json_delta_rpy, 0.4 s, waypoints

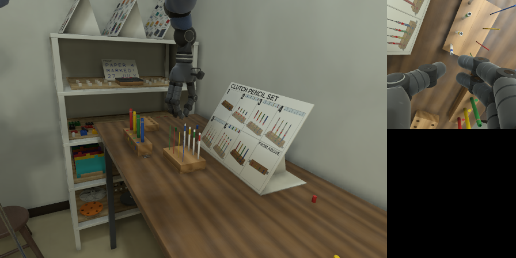R 733 -128 169, -1 -2 -100, -99 -17 1, 16, tips 0 -20 176, 15 19 178, -15 19 178. Base. Camera 178 -846 412, 62 72 -32, 77 -64 5

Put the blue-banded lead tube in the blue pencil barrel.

{"arm": {"position": {"x": 4.2, "y": -10.4, "z": -9.3}, "rotation": {"roll": 0.0, "pitch": -0.2, "yaw": 0.0}, "thumb": {"thumb_x": 0.0, "thumb_y": 0.5, "thumb_z": 0.0}, "index": {"index_x": 0.0, "index_y": -0.3, "index_z": 0.7}, "middle": {"middle_x": 0.0, "middle_y": -0.8, "middle_z": -0.1}}, "base": {"forward": -0.1, "left": 0.2, "turn_left": 0.0}}
